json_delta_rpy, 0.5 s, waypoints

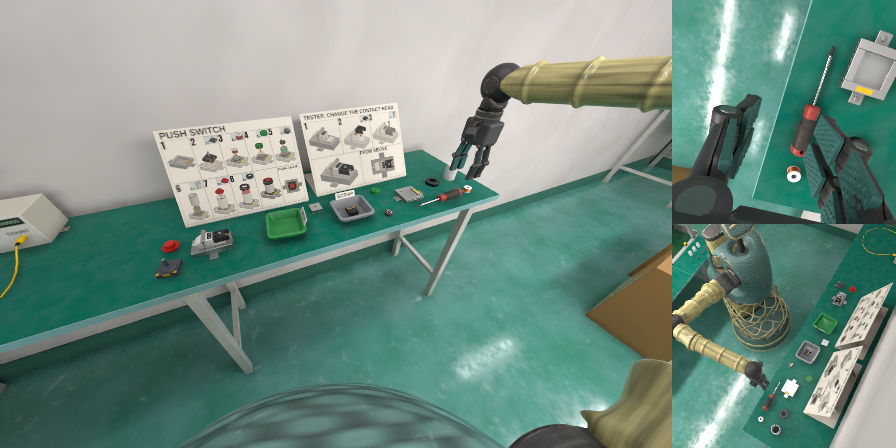R 738 -487 162, 0 0 -100, 96 28 0, 54. Head -6 41. Camera 134 -10 496, 75 -8 -66, -10 -99 0

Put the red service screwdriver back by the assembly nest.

{"arm": {"position": {"x": -0.6, "y": 1.4, "z": -0.5}}, "head": {"pan": 0.2, "tilt": 0.0}}
